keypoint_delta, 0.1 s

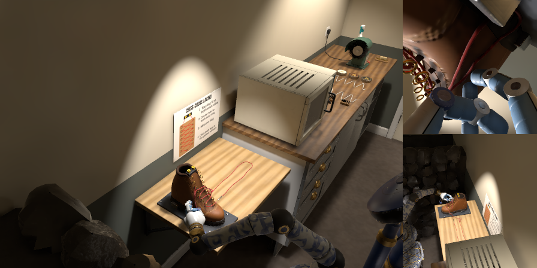R 10 1138 1163, -13 12 98, -99 3 -14, 15, tips 0 27 99, 9 5 147, -9 5 147. Base. Camera 2038, 3 54 84, 100 -5 0

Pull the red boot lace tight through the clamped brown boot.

R504501504503499502495499500t500501502i500500500m500500500 B500500500
